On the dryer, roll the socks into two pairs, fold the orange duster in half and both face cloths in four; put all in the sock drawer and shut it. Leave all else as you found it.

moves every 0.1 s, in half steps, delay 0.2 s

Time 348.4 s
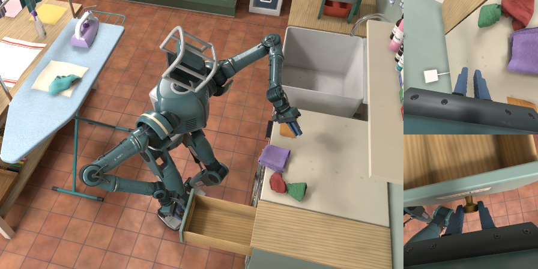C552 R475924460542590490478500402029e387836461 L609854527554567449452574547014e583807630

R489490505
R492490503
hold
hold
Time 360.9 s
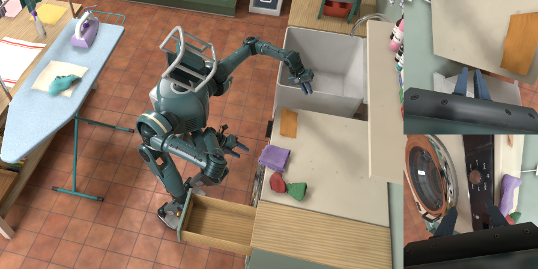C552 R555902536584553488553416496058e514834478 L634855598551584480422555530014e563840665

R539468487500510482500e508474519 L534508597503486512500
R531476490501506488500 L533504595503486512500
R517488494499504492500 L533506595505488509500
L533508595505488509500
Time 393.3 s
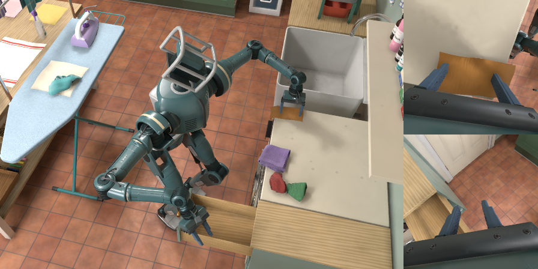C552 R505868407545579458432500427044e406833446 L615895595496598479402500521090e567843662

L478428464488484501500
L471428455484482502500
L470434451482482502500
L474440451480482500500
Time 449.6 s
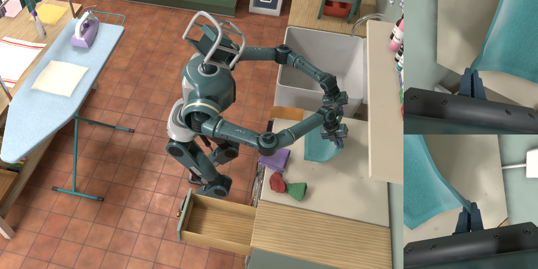C552 R661870524548585481580448470004e569833499 L672872572549586485418551525003e602833642

hold
hold
hold
hold
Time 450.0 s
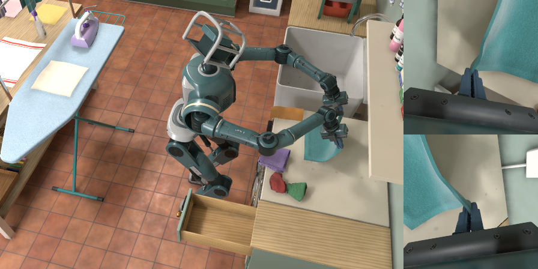C552 R661870524548585481580448470004e568833499 L672872572549586485418551525003e602833642

R496504500 L496504500
R492510501 L490508501500500498500
R486518502 L484514504498498496500e501500522
R482522502500498502500 L480518504497498494500e501504528
R478524505 L476520505499498494500
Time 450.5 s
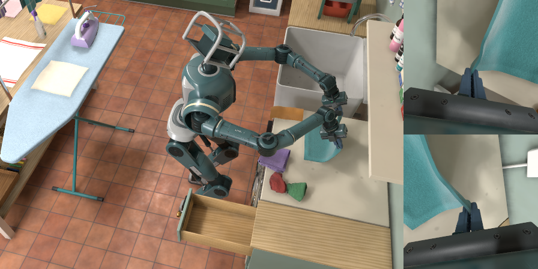C552 R660871524549585481580448470004e568834497 L671873572550585485418552525003e602834645

R476524505 L472524505499498494500
R474524505 L472522505497498494500
R472522505 L472522505497500494500
R472522505502500500500 L472522505499500494500
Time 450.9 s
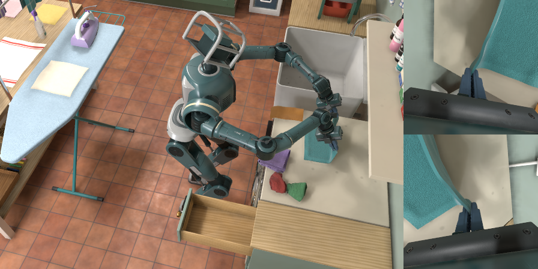C552 R656876524548586482580449470004e566836493 L665877574554583484420556523003e602836651

R472520505 L470520506499500494500
R472518505 L470520506500500496500
R470520506 L470520506500500496500
R470520506 L470520506499500494500
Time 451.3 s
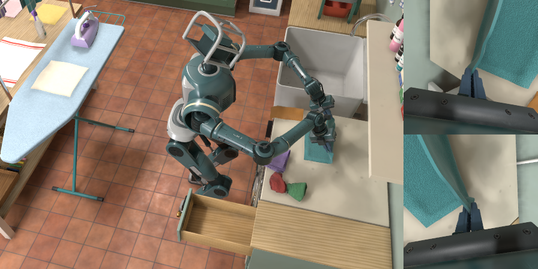C552 R650880526548586483580448470004e563839489 L659882575557580483423559522002e601839656

R470520506 L470518506499500494500
R470518506 L471518507498500496500
R471518507 L468518506498500496500
R471516507 L469518508500500496500
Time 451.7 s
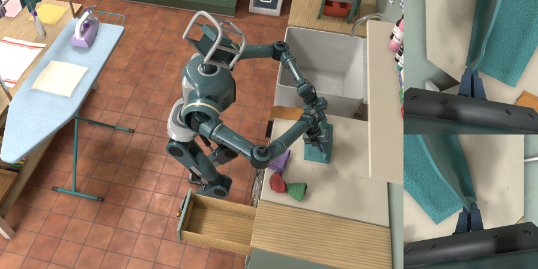C552 R643885527548586482580448470004e560841486 L653886576560578483425562521002e600842660

R471516507 L468518506499500494500
R470516506 L470516506499500494500e497504510
R474514505 L474514505500500496500
R480512504 L480510504500500496500
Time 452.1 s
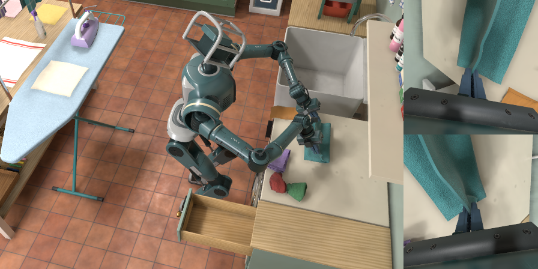C552 R637888528548586482580448470004e558843483 L646890577562576482427565521002e599844663

R486508504 L486508504
R492504501
L498502500
hold
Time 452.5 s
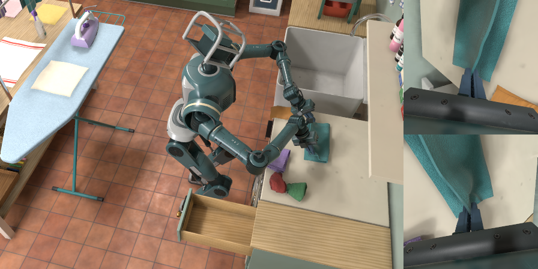C552 R633890529548586482580448470004e557843482 L642892578564574481428567520002e599845664

hold
R500502500498500500500 L498500500500500498500
R498502500496502500500 L498502500
R494502501492504503500 L496506502500500498500
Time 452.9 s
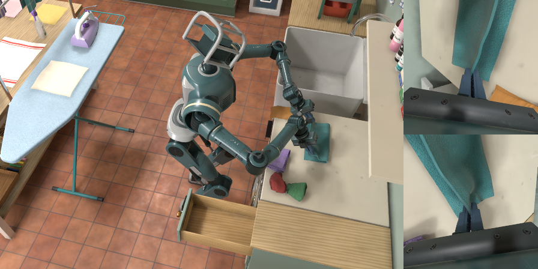C552 R633890529548586482580448470004e557843482 L642892578564574481429567520002e599845664

R492502501490506503500 L494506503500500498500
R492504501488506503500 L492508503500500496500
R492506501488506503500 L492508503
R492506501488506503500 L492508503
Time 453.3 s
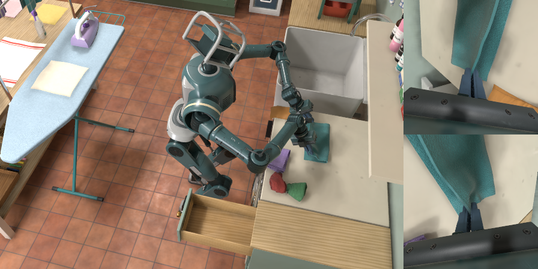C552 R632891529546585474580448471004e559843484 L640893579566573481430568520002e598846665

R492504501490506501500 L494506501500500496500
R494504501492506501500 L494504501
R496504500494504503500 L496502500
L498502500
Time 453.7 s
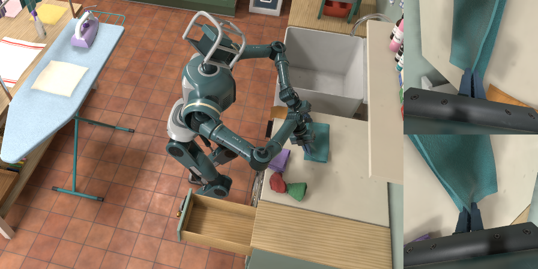C552 R630892529543584466580447471004e561843487 L639895579567572481431570520002e598847665

hold
hold
hold
R500500500500500500514 L500500500498500500511
hold
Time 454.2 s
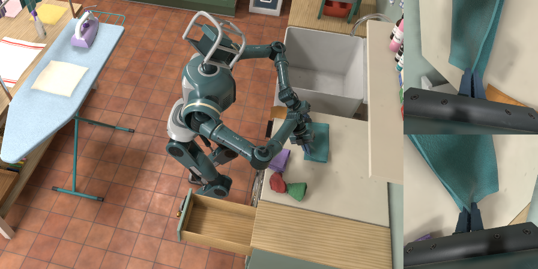C552 R630892529542583465580447471004e562843488 L639895579567572481431570520002e598847665

hold
hold
hold
hold
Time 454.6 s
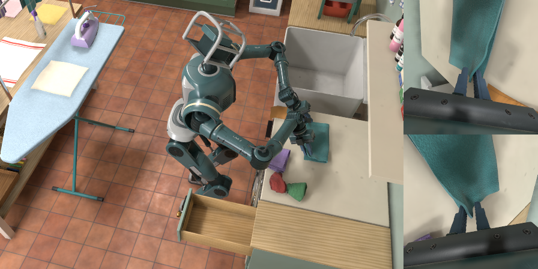C552 R630892529542583465580447471018e562843488 L639895579567572481431570519013e598847665

L500498500
R498496500 L496494502500502500500
R494492503500502498500 L492490503
R491486505 L486486504
R487484508 L482482504
R485484510 L479478507
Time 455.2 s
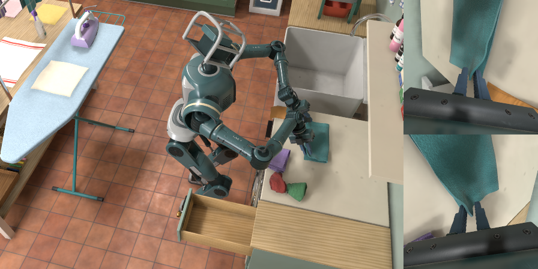C552 R629891530543583464579447471018e562842488 L637893580567572480431570520013e598847666

R483484510 L479476507
R487484510 L483474508
R491486507 L485474508
R493486507 L487474510
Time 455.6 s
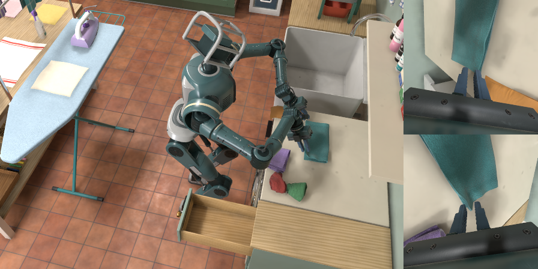C552 R626887532543583464579447471018e562841487 L633888581567572480431570520013e597844668

R493486505 L487474512
R495488505 L490474517
R496490502 L490474519
R496490502 L492472519
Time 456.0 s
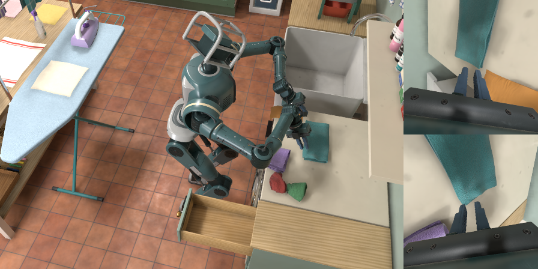C552 R624885533543583464579447471018e562840488 L630882584567572480431570520013e597842671

R496490502 L494472521
R496492502 L497474523
R496494502 L501476522e492478519
R498496502 L500480516e494480515
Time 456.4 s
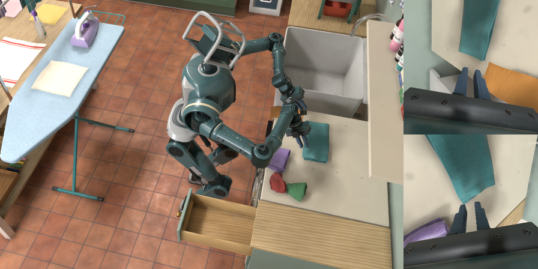C552 R623883533543583464579447471018e562839488 L629876588567572480431570520013e595839675

R500496500 L501486512e495492511
hold
hold
L500498502
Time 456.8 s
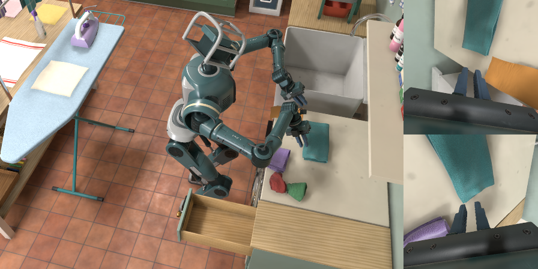C552 R623882533542583464579447471018e562839488 L629874591567572480431570520013e594837678

hold
R500500500500498500540
R502500502498494502540 L501498506
R506500503496488504540 L500492516
